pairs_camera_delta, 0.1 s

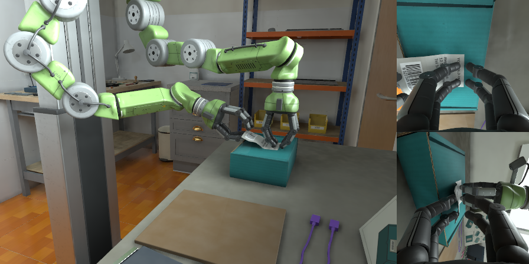R 150 -9 875, 85 44 -28, 32 -87 -39, 13, tips 19 -18 146, 18 11 147, -18 11 147, -18 -18 147. L 240 29 841, 1 97 26, 91 10 -40, 9, tips 18 13 147, 18 -13 147, -18 -12 146, -18 13 147. Base. Camera 1189, 1 -96 -27

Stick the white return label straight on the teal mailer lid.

R: position x=+1 y=+2 z=-2 rotation rx=+0.0 ry=+0.0 rz=+0.1 thumb thumb_x=+0 thumb_y=+0 thumb_z=-1 index index_x=+0 index_y=-1 index_z=-1 middle middle_x=+0 middle_y=+0 middle_z=+0 ring ring_x=+0 ring_y=+1 ring_z=+0 | L: position x=-1 y=+8 z=+4 rotation rx=+0.1 ry=-0.2 rz=+0.8 grip=+4 thumb thumb_x=+0 thumb_y=+5 thumb_z=+2 index index_x=+0 index_y=+1 index_z=+0 middle middle_x=+0 middle_y=+0 middle_z=+0 ring ring_x=+0 ring_y=+3 ring_z=+2
